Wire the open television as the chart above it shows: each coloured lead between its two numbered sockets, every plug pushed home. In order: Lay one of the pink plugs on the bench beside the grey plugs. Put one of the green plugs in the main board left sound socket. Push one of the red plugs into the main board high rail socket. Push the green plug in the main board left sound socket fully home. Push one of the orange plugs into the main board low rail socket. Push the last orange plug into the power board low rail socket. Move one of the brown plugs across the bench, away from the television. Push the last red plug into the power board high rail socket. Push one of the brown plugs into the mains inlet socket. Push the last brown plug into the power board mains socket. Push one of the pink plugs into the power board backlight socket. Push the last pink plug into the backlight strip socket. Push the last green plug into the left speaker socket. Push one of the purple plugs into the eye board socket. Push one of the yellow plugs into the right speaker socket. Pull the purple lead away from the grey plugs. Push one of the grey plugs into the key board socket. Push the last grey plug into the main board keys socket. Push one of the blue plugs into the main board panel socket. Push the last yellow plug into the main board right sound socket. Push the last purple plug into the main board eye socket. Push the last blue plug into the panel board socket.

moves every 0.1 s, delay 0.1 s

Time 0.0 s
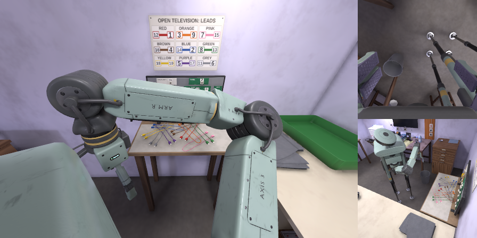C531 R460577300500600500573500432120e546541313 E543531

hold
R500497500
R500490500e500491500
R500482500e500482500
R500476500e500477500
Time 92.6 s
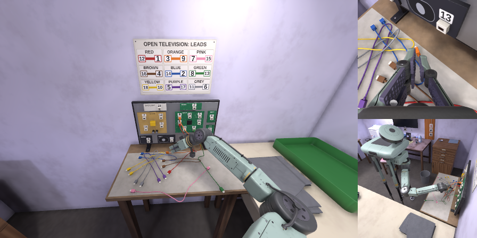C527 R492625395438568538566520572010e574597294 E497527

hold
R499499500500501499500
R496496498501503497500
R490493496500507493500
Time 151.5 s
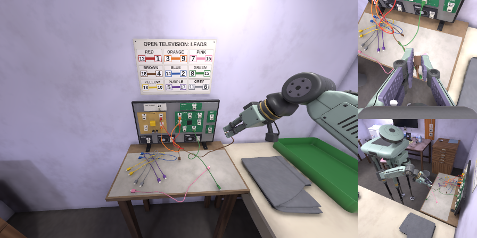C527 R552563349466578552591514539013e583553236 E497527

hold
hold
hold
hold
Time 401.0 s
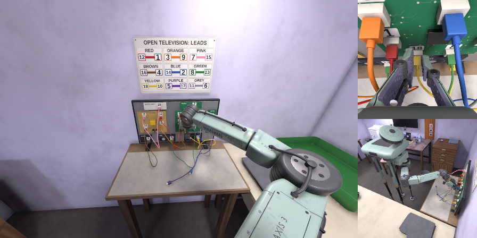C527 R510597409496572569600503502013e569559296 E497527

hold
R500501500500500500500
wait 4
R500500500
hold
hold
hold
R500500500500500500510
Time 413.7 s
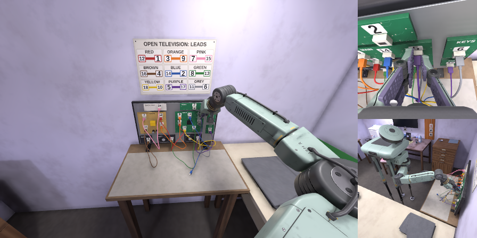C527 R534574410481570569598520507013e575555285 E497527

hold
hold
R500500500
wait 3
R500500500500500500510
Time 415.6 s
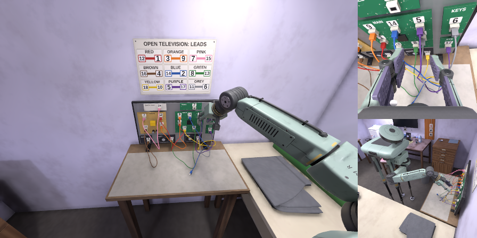C527 R535572389480569570598519509046e581554268 E497527

R492514470495470495500e510532499
R490520478494462493500e505532516
R487524482494458492500e500529526
R486525482496456491500e496524531
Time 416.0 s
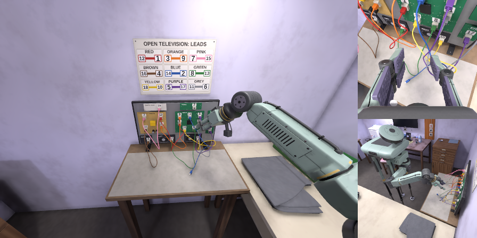C527 R531578376458576551585513551046e585565265 E497527

R485525482497457491500e493518531
R485525481499457490500e491514531
R486525482500457490500e490509528
R486526483501457490500e489507527
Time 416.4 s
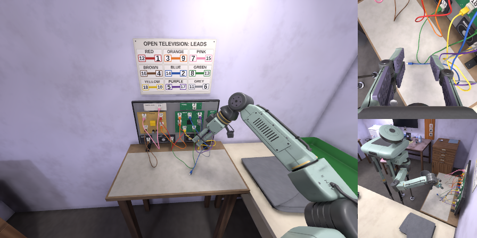C527 R525588368448583518541506591046e583573277 E497527

R488528488503457490500e487508529
R490530494505457491500e486511529
R492532498506458492500e487500523
R493534501507458492500e487495521
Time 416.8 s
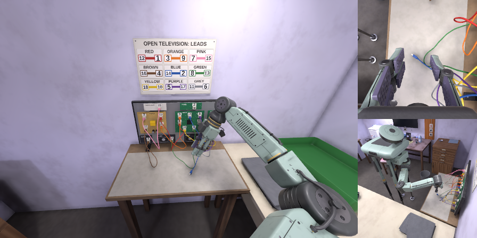C527 R521600364457590492480499598046e578577288 E497527

R494533502508459493500e489490515
R495534502509458495500e490499515
R496533502508463497500e493508511
R497534502507469498500
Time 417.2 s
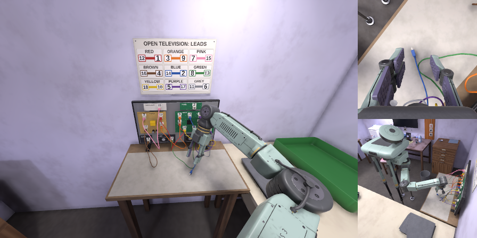C527 R518614365473595481427493568046e573575296 E497527

R498528501505480499500
R499521500503490500500
R500511500
hold
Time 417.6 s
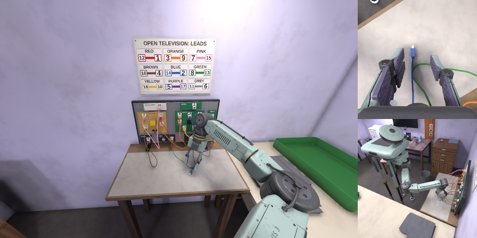C527 R518625365479596481413490548046e572581298 E497527

R500500500500500500500
hold
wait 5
R503510500498500496474e497496504
R505520500495499492500e494490507
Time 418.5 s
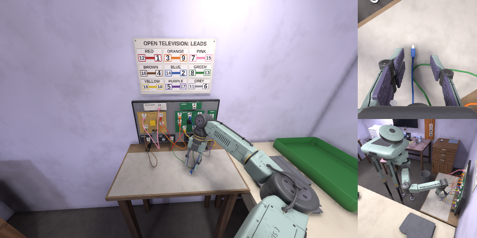C527 R518625365479596481413490548046e572582298 E497527

R504523501496499493500e493487508
R503518502498500496500e495494506
R502509501e499500501
R500502501
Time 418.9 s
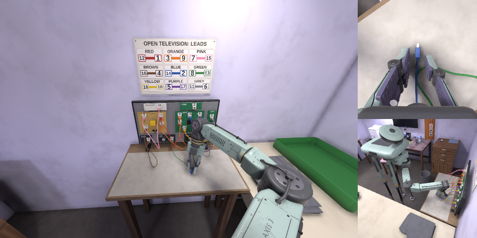C527 R520633366487596476412500547022e570578301 E497527

hold
hold
R500500500500500500480
hold
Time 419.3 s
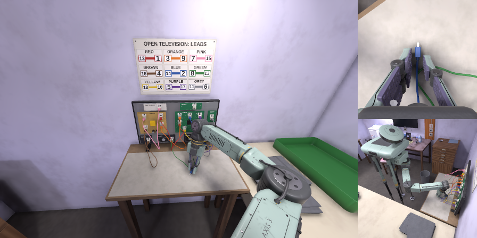C527 R520634366487596476412500547020e570579301 E497527

hold
hold
hold
hold
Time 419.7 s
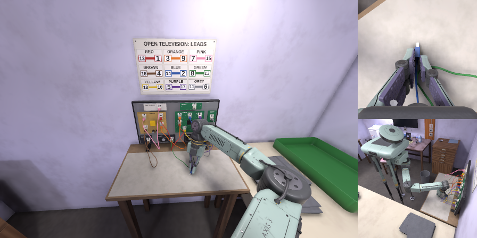C527 R520634366487596476412500547009e570579301 E497527

R500499500
R500493499
R500485499
R499481499
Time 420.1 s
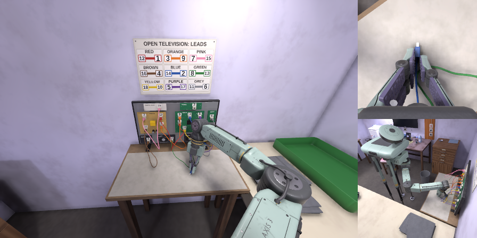C527 R520633366487596476412500547008e570578301 E497527

R499482499
R500489500
R500496500
hold
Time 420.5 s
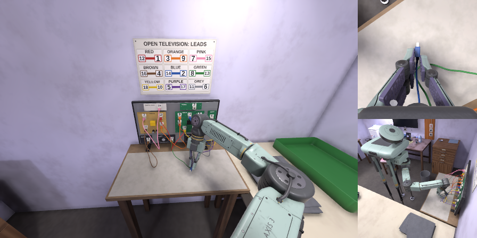C527 R519626366488596476412500547008e569576301 E497527

hold
R500494499500502500500e500493499
R500486498500505500500e501489497
R499474497500510500500e502485494
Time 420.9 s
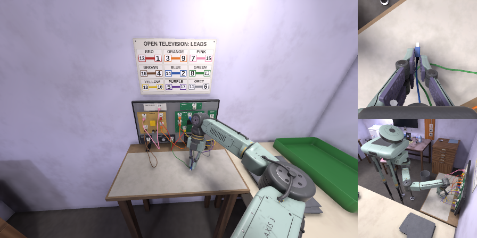C527 R519625365487596476413501549008e569575301 E497527

R499465496499515500500e502482493
R499460496498522500500e502479491
R499460497497528499500e501477491
R499464500496534498500e500477491
